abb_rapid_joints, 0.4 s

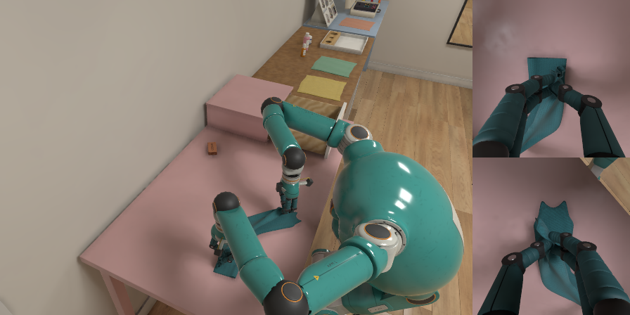R joints 127 46 -72 130 102 -89 -2, 323 -17 59, 0 -1 -100, -43 90 -1, 0, tips 0 -8 145, 12 4 147, -12 4 147. L joints 120 78 -77 111 -79 88 51, 499 214 56, 1 0 -100, 99 -17 1, 0, tips 0 8 145, 12 -3 146, -12 -4 146. Torso joints 309. Base. Camera 388 803 949, 11 -76 -64, -99 -16 2
T_ROB_R: MoveAbsJ [127.0,45.6,-71.6,130.0,102.5,-89.4,-2.4], vmax, fine, tool0;
T_ROB_R: g_MoveTo 0.0;
T_ROB_R: Set_thumb [0.0,-7.6,145.4];
T_ROB_R: Set_index [11.5,3.7,146.6];
T_ROB_R: Set_middle [-11.5,4.2,146.9];
T_ROB_L: MoveAbsJ [119.8,77.6,-76.9,111.1,-79.3,88.4,51.1], vmax, fine, tool0;
T_ROB_L: g_MoveTo 0.0;
T_ROB_L: Set_thumb [0.0,7.6,144.5];
T_ROB_L: Set_index [11.5,-3.1,145.7];
T_ROB_L: Set_middle [-11.5,-3.8,146.3];
Set_torso [309.1];
Set_base [0.0,0.0,0.0];

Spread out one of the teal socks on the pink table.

T_ROB_R: MoveAbsJ [125.1,40.9,-74.7,131.5,97.6,-87.3,2.8], vmax, fine, tool0;
T_ROB_R: Set_thumb [0.0,18.8,129.5];
T_ROB_R: Set_index [11.5,-16.2,135.4];
T_ROB_R: Set_middle [-11.5,-17.7,135.2];
T_ROB_L: MoveAbsJ [116.3,81.1,-78.4,116.3,-81.8,84.3,51.8], vmax, fine, tool0;
T_ROB_L: Set_thumb [0.0,-17.6,129.2];
T_ROB_L: Set_index [11.5,15.3,135.3];
T_ROB_L: Set_middle [-11.5,17.3,134.5];
Set_base [0.0,0.1,0.0];
